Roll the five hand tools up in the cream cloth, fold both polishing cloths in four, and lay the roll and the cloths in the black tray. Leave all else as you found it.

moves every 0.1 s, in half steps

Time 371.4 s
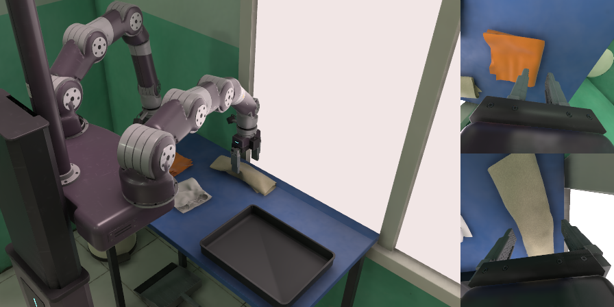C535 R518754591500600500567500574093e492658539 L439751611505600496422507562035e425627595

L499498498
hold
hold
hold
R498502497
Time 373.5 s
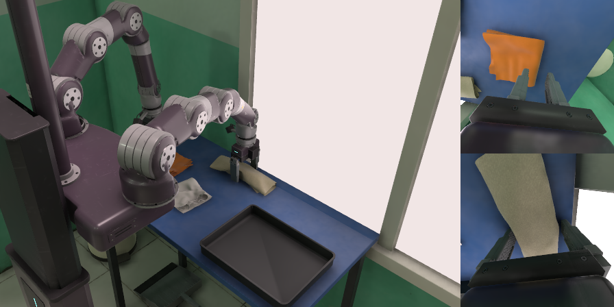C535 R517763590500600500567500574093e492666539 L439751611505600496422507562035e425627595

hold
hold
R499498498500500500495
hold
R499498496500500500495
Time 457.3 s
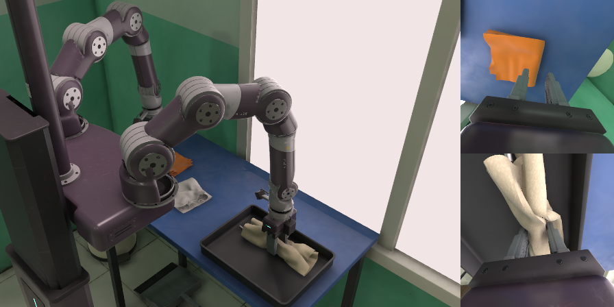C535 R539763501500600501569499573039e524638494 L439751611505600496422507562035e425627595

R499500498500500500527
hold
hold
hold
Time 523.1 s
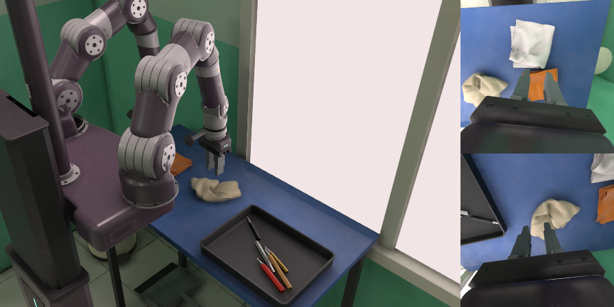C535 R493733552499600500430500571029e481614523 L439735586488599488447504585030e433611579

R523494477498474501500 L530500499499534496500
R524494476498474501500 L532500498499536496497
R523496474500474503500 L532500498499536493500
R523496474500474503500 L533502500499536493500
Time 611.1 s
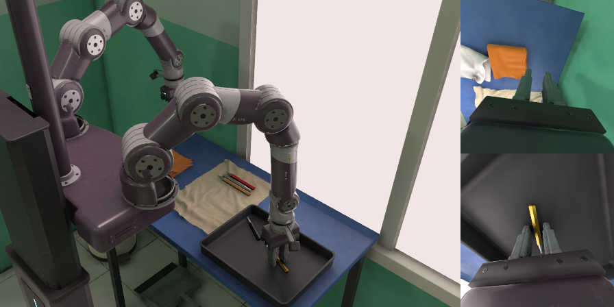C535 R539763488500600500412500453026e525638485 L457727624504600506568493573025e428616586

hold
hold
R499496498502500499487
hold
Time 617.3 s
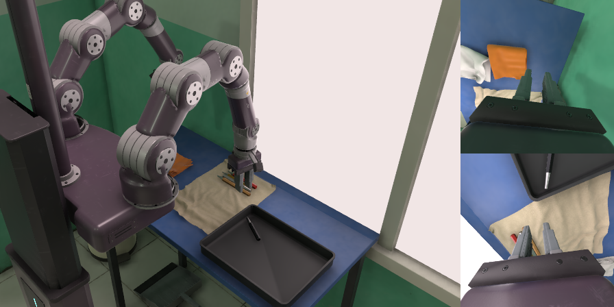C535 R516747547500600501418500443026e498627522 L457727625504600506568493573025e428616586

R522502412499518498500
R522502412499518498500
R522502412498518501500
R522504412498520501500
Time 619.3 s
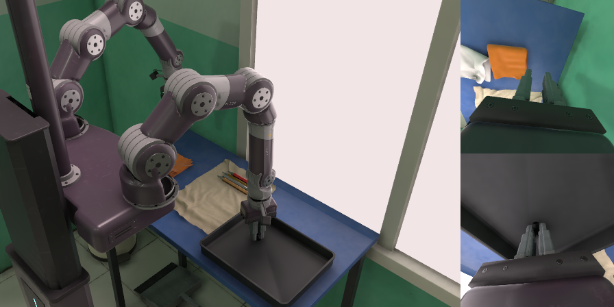C535 R525763512500600500406500466013e515637505 L457727624504600506568493573025e428616586

R499500498500500500494
hold
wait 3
R499486498
R500470500
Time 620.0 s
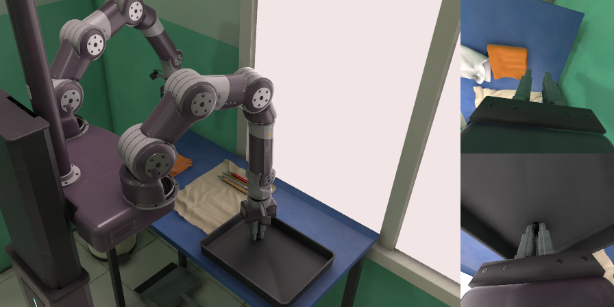C535 R525762512500600500406500466013e514636505 L457727624504600506568493573025e428616586

R498446504
R495430509500498500500
R489438534500492500500
R482458562500484500500
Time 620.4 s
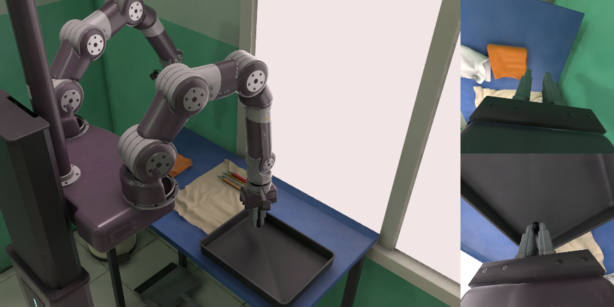C535 R524751514501600500406501465013e510625505 L457727624504600506568493573025e428616586

R478480578501480502500
R478492586501480502500
R477496587501480502500
R475496585501480502500
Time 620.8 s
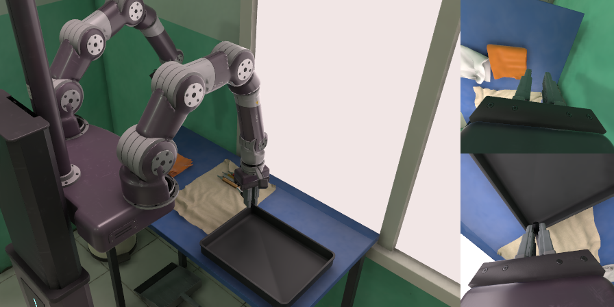C535 R519747533500600499413500450013e502625515 L458727625504600506568493573025e428616586

R474496587503480500500
R475498588503480500500
R477500587502480499500
R477502587502480499500
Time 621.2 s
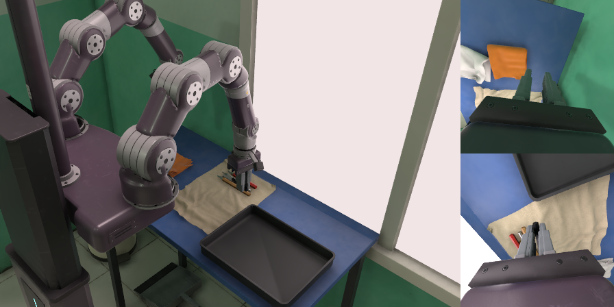C535 R514747552500600499422500438013e496628525 L457727625504600506568493573025e428616586

R481510586503480500500
R484522581501482502500
R491540566501486502500
R493554546503490500500
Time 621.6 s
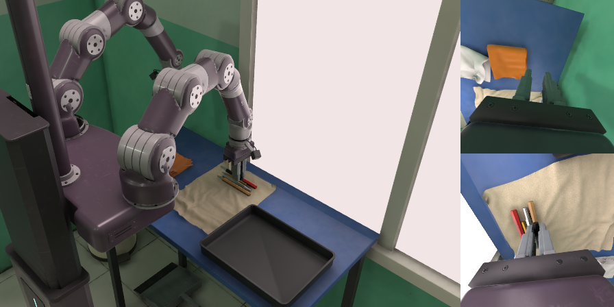C535 R511751568500600499430499429013e492639533 L457727625504600506568493573025e428616586

R496548524
R498532507
R500516500
hold
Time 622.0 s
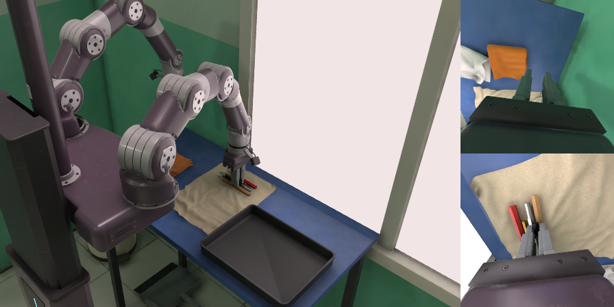C535 R511760572500600500432500427013e492647535 L457727625504600506568493573025e428616586

hold
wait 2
R499500498500500500510
R499500498500500500506
hold
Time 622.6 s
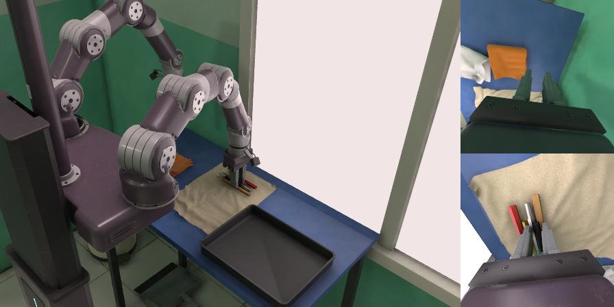C535 R511760573500600500432500427019e492647535 L457727625504600506568493573025e428616586

hold
hold
hold
hold
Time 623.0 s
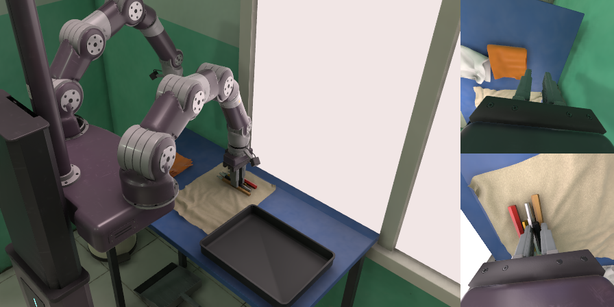C535 R511760573500600500432500427019e492647535 L457727625504600506568493573025e428616586

hold
hold
hold
R499498496
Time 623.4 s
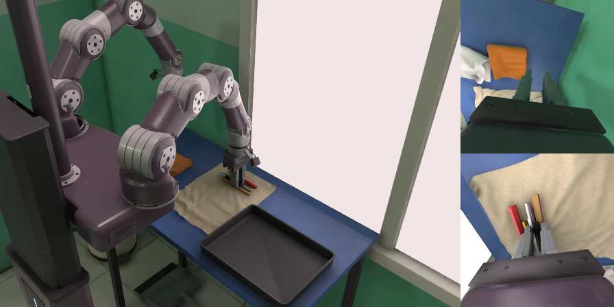C535 R511760573500600500432500427019e492647535 L457727625504600506568493573025e428616586

hold
hold
R500498497
hold
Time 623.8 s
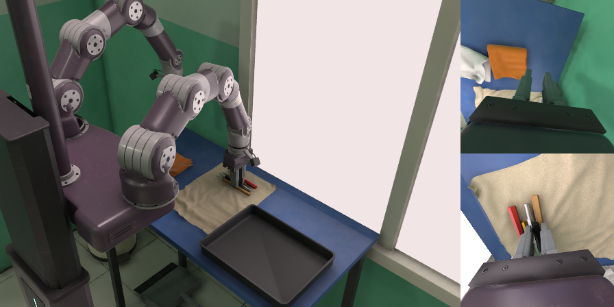C535 R511760572500600500432500427019e492647535 L457727625504600506568493573025e428616586

hold
hold
R499492498
R502486499
R504476499
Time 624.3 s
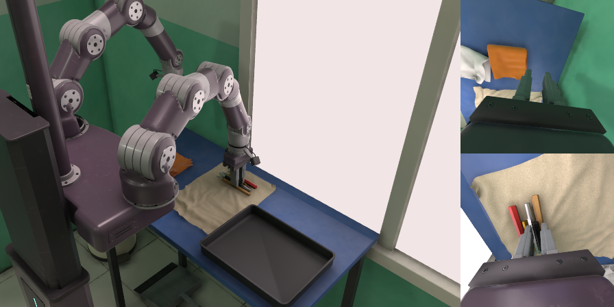C535 R511759572500600500432500427019e492646535 L457727625504600506568493573025e428616586

R512470499
R524476499
R534488499500500500503
R540494499
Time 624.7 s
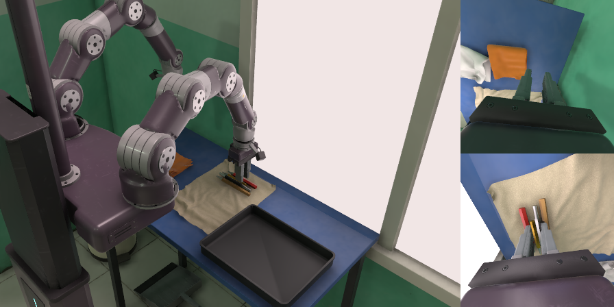C535 R516755572500600500432500427022e494644534 L457727625504600506568493573025e428616586

R540498499
R534510499
R526522497
R514528499
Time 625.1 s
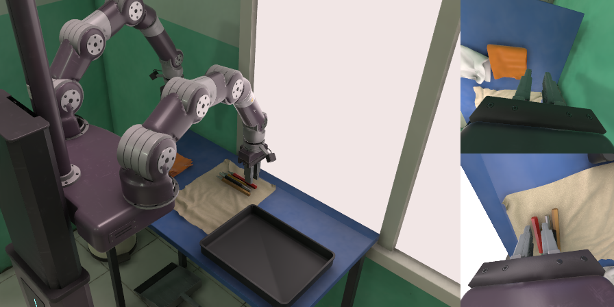C535 R523757573500600500432500427022e498649533 L457727625504600506568493573025e428616586

R504532499
R500526497
R500516497
R499506498
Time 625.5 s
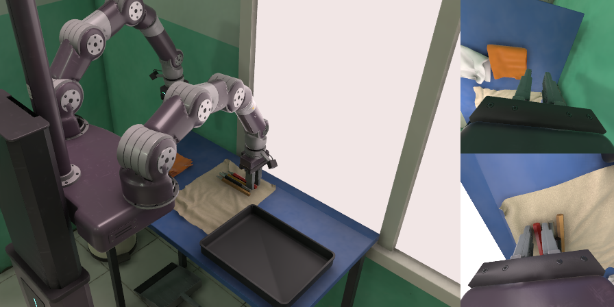C535 R524763573500600500432500427022e499654533 L457727625504600506568493573025e428616586

hold
hold
hold
R499498498502500499489
hold
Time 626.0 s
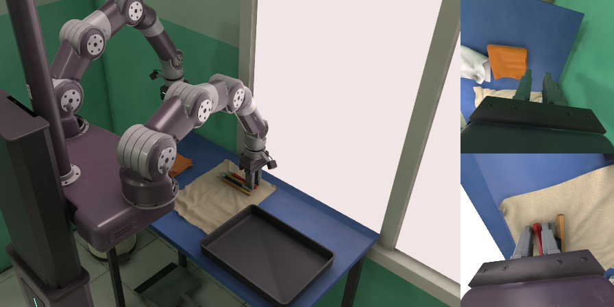C535 R524763573500600500432500427022e499654533 L457727625504600506568493573025e428616586

R499498496500500500500
R499498496
R499498498500500500492
R499498498500500500492
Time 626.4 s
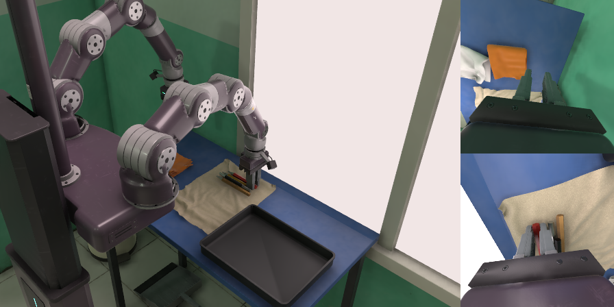C535 R524763573500600500432500427015e499654533 L457727625504600506568493573025e428616586

hold
hold
R499494498
R499490498
R499484498
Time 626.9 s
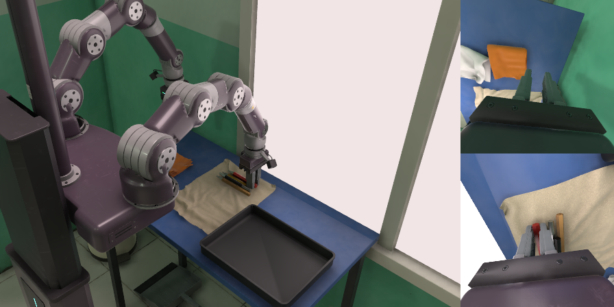C535 R524762573500600500432500427015e499653533 L457727625504600506568493573025e428616586

R499482496
R495480494
R493480491
R490486487
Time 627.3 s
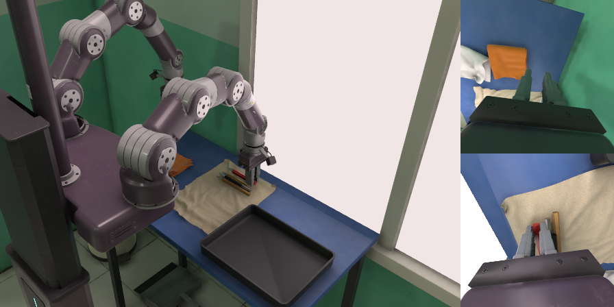C535 R523758572500600500432501427015e498649533 L457727625504600506568493573025e428616586

R488494484
R486502485
R490506490
R495506494
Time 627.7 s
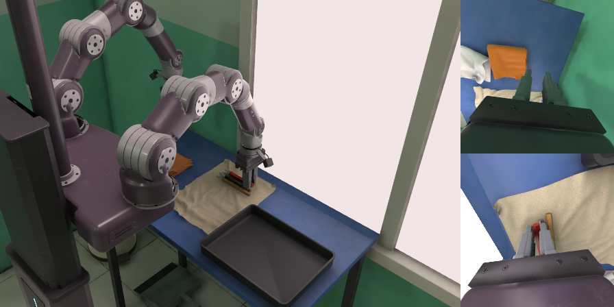C535 R521759569500600500432500427015e498647532 L457727625504600506568493573025e428616586

R498506497
hold
hold
R500498497
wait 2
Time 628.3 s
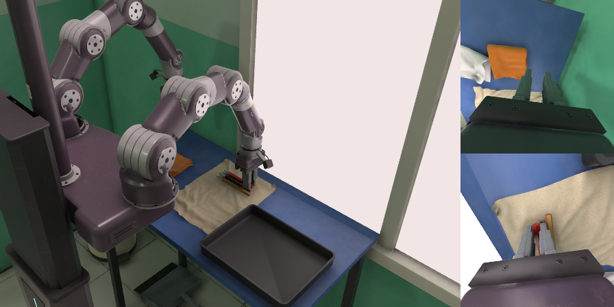C535 R521760569500600500432500427015e498648532 L457727625504600506568493573025e428616586

R500500500
R500502500
hold
R500500497500500500510
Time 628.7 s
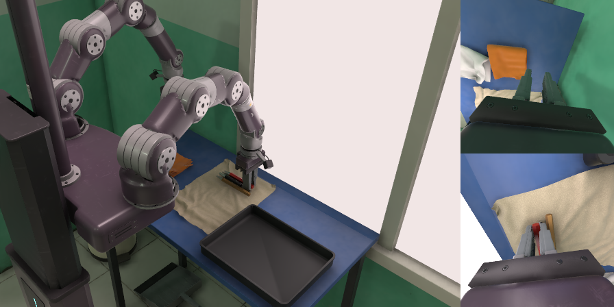C535 R521760569500600500432500427015e498649532 L457727625504600506568493573025e428616586

R500498497500500500506
R499498498
hold
hold
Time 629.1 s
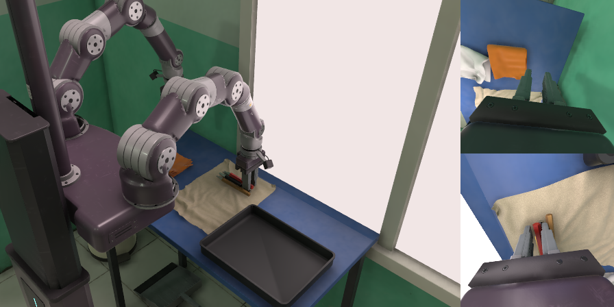C535 R521760569500600500432500427021e498649532 L457727625504600506568493573025e428616586

hold
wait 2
R500494497 L508502494
R500488497 L520508490
R500482497 L536516484498500501500
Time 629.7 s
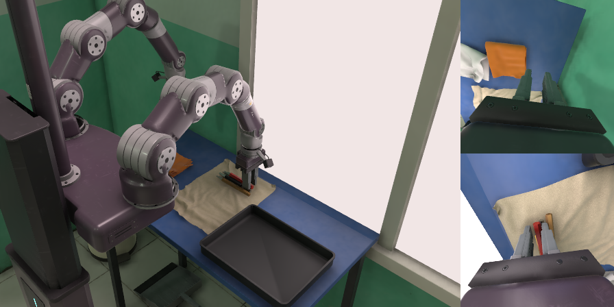C535 R521759569500600500432500427021e498648532 L460729623504600506568493573025e429617585

R502476499 L551522481497500502497
R508476504 L558526477497500502500
R515480506 L562528475
R521488511 L562528475497500500500
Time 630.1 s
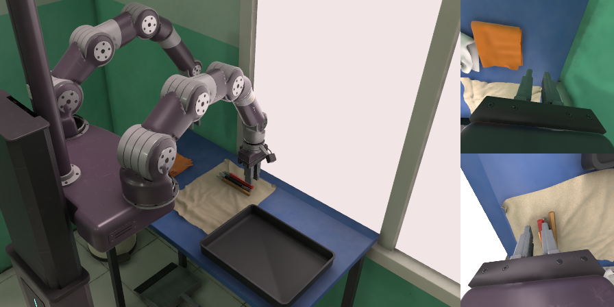C535 R523755570500600500432500427021e498645532 L472734619502600504568496573022e438624584

R523494513 L562528475496500501500
R524498512 L563528476
R525498513 L563530476498500501500
R524500512 L562530475498500501500
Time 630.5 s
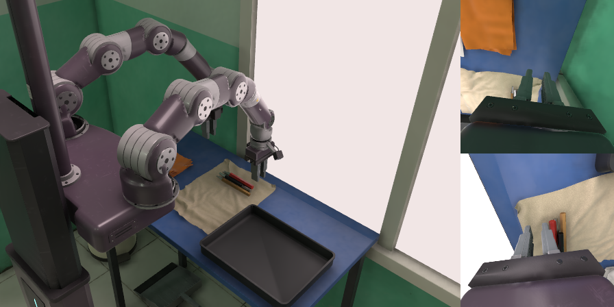C535 R529754574500600500432500427021e500649532 L487742614500600501568500573022e446635582

R524498512 L559530472497500500500
R524498512 L558530470
R521502511 L558530467
R519508511 L557530466
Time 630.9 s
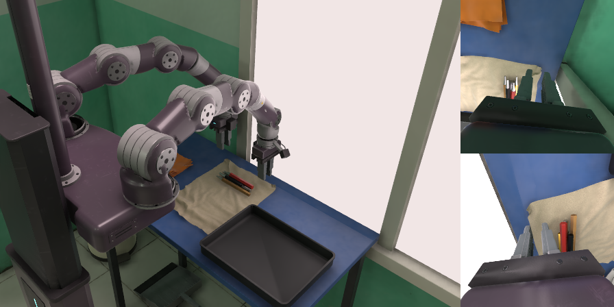C535 R534755576500600500432500427021e502654532 L498748608499600500568501573022e453647578

R516516508 L554534468
R508522504 L540542476
R500522500 L525550483
R497518500 L511542491
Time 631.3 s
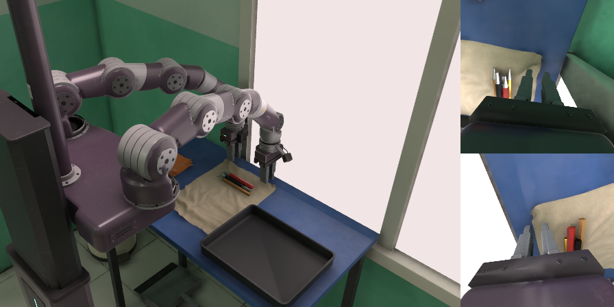C535 R536759578500600500432500427021e503661532 L508757603499600500568501573022e457662574

R499510498 L502528499
L497512500
R499498498
hold
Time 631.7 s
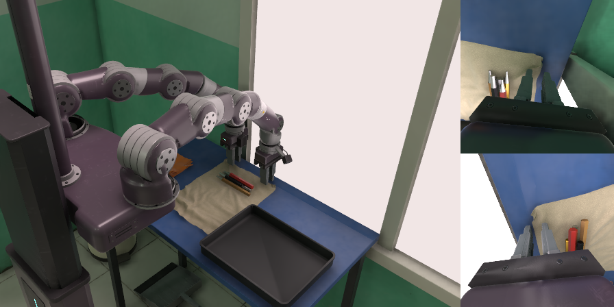C535 R536761578500600500432500427021e503663532 L508761603500600500568500573022e457667573

hold
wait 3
R496496498
L499498498
hold
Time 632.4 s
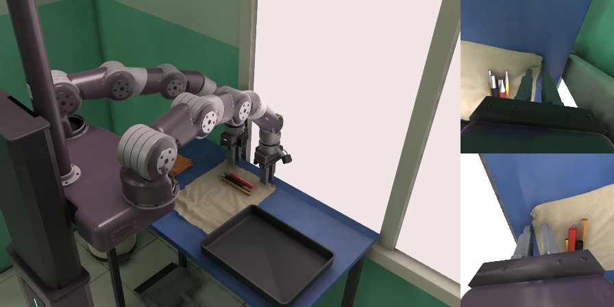C535 R536761578500600500432500427021e503663532 L508761603500600500568500573022e457667573

hold
hold
R499500498 L496500498
R499502498 L496504498
R498506501 L496508498
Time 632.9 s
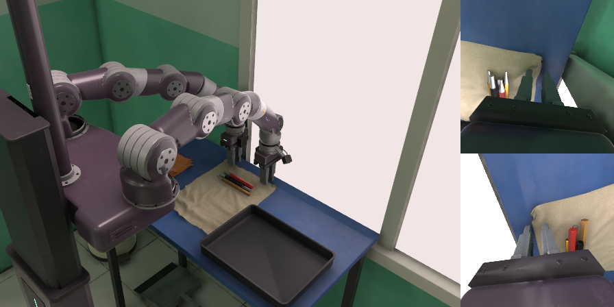C535 R536761578500600500432500427021e503663532 L508762603500600500568500573022e457668573

R498510501 L496510498
R499508498 L498508497
R499504498 L499504498
L496502498
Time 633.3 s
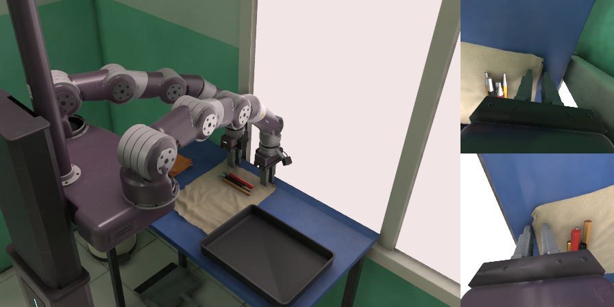C535 R536763578500600500432500427021e503666532 L508764603500600500568500573022e457670573

hold
hold
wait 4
L496498495
hold
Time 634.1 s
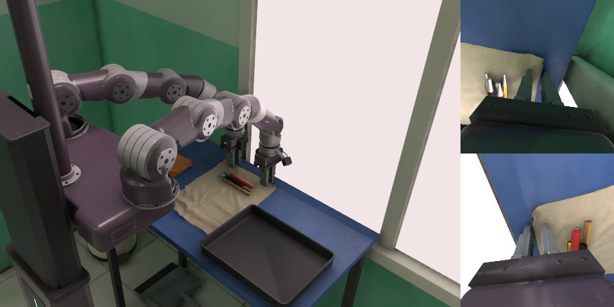C535 R536763578500600500432500427021e503666532 L508764603500600500568500573022e457670573

hold
hold
R499500498
R499502498 L497500500
R498502497 L497502500
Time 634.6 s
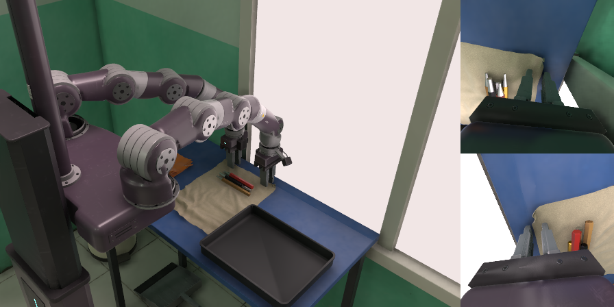C535 R536764578500600500432500427021e503667532 L508764603500600500568500573022e457670573

R498504497 L496504498
hold
hold
hold
hold
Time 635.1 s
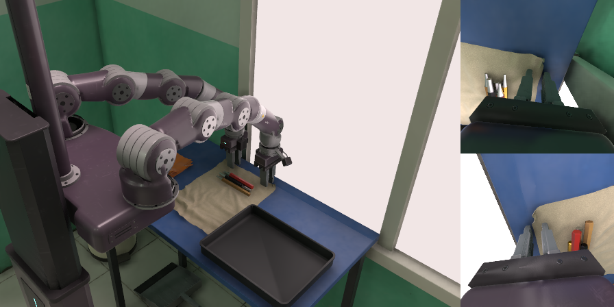C535 R536764578500600500432500427021e503667532 L508765602500600500568500573022e456671573

R498502497500500500497 L496504498500500500496
R496504495 L495502497
R495504494500500500495 L495502497500500500496
L493502495
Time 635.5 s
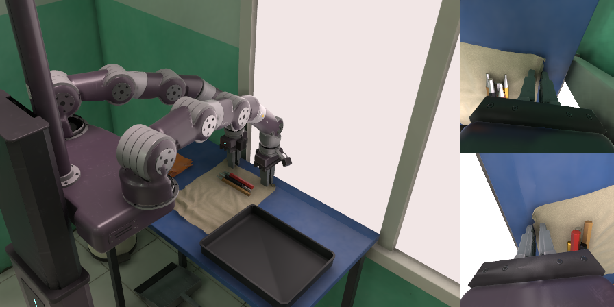C535 R536764578500600500432500427013e503667532 L507765602500600500568500573014e457670573

R493502495500500500497 L493502495502500499495
R492504493
R495502494500500500497 L496504495500500500497
R494504492 L493502495
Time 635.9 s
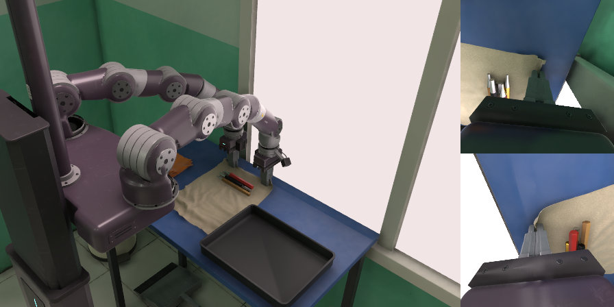C535 R535764577500600500432500427004e503665532 L507765602500600500568500573003e457668573

L492502493500500500504
R493504495
R492502493500500500495 L493504495500500500495
R494502492 L492504493
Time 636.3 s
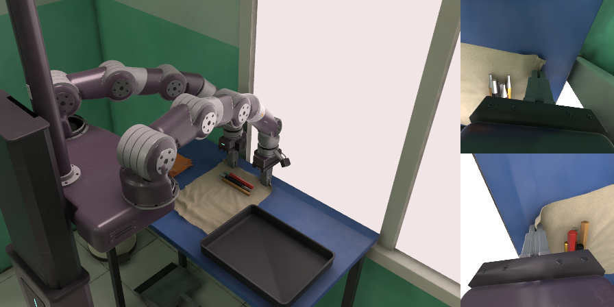C535 R535764577500600500432500427002e503664532 L507765601500600500568499573002e457667573

R495504494
L495502497
hold
hold
L495504497
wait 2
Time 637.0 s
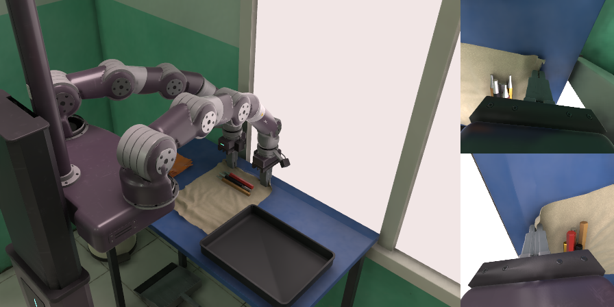C535 R535764577500600501432500427002e503664532 L506765601501600501568499573002e457666573

R495496494502500499500 L495498497500500500500
R491490492505500496500 L492492493502500496500
R489476489509500493500 L490478490505500491500
R486464485513500490500 L487466487509500485500
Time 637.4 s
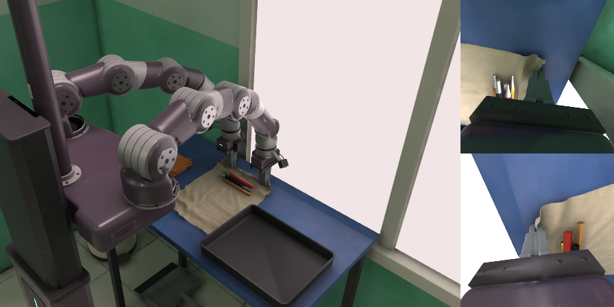C535 R534762575503600504432505427002e502656531 L505763600504600502568496573002e457659572

R484462482514500489500 L485466484510500484500
R481470482517500489500 L482474484509500483500
R481478482517500489500 L482480484511500481500
R481482479519500488500 L484484482511500481500
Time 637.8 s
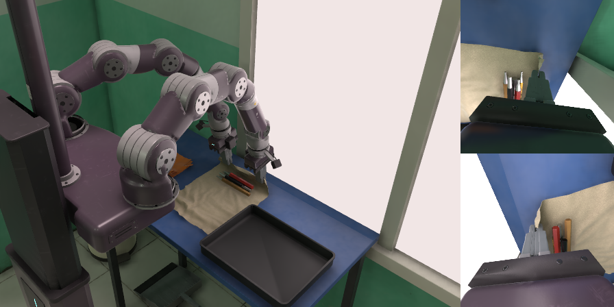C535 R530755572512598517433520429002e500643528 L502757596518598510566481572002e455645570

R482486481519500488500 L484488482510500480500
R481492482519500488500 L485492484510500480500
R481496482519500488500 L485496484511502481500
R482500484519500488500 L485498484511500481500
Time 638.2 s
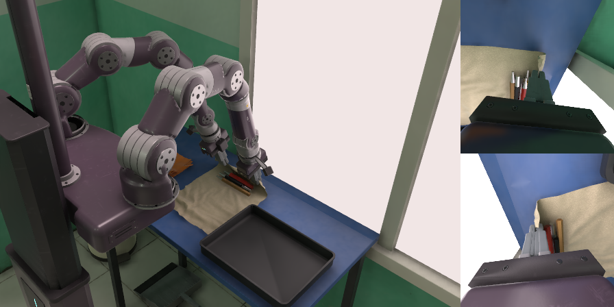C535 R526754568521593530436536433002e497638525 L499756593532593517563466570002e453639568

R482502484519500488500 L485500484510500480500
R482504481519500488500 L485502484510500480500
R482506481519500488500 L484504482510500480500
R482510484519500488500 L482506484511500481500
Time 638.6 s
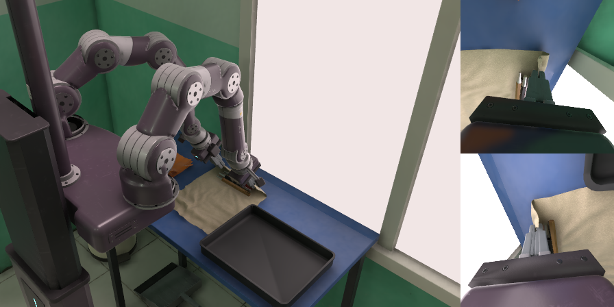C535 R523755564529586543439551439002e495639523 L496756589545586524557452567002e452640566

R486508485513500490500 L487504487507500487500
R490504490508500494500 L491502492504500492500
hold
R498500497 L499500498500500497500
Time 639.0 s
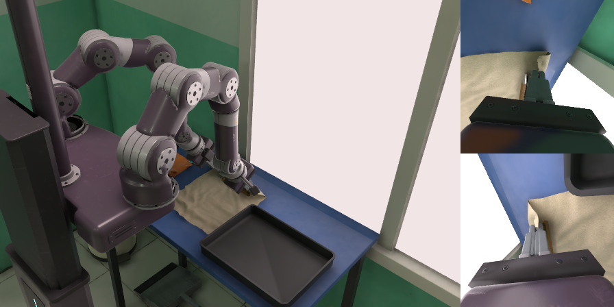C535 R521756562533581548442558442002e494642523 L494757588551582527553446565002e451642566

hold
hold
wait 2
L498500501
hold
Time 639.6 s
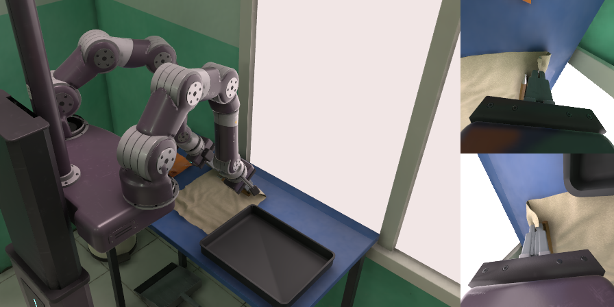C535 R521756562533581548442557442002e495642523 L494757588551581527553445565002e451642566

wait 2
L499498498
R498500497502500499500 L499498498502500499500
R498502497503500498500 L498500497502500496500
R495502497503500498500 L495502494502500496500
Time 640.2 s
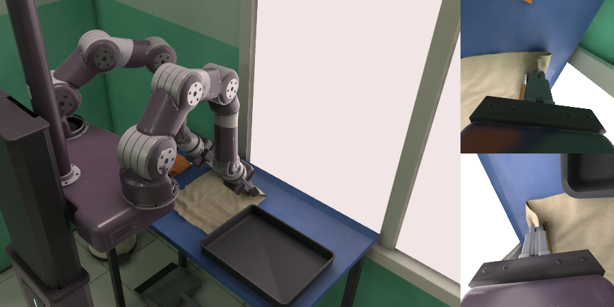C535 R521757561533580549442559443002e495642523 L494758588553580527552444565002e451643566

R495502497503500498500 L495502494502500496500
R496504495505498496500 L496502495502500496500
hold
R498500497 L498500497502500499500
